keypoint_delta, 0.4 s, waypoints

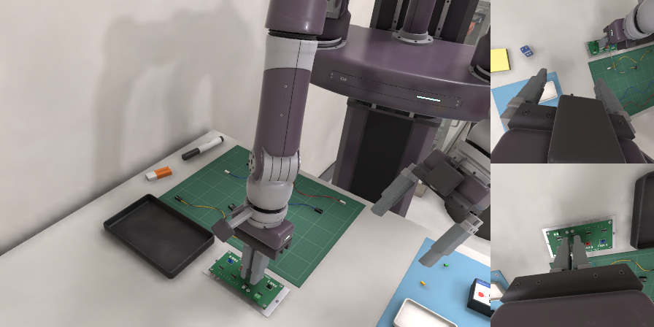R 32 572 452, -10 99 -13, -79 0 62, 10. L 251 428 419, -58 79 -22, -43 -7 90, 94. Camera 1412, 2 59 80, 100 -3 0

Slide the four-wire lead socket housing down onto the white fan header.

R500507500496500504504500498 L500500500
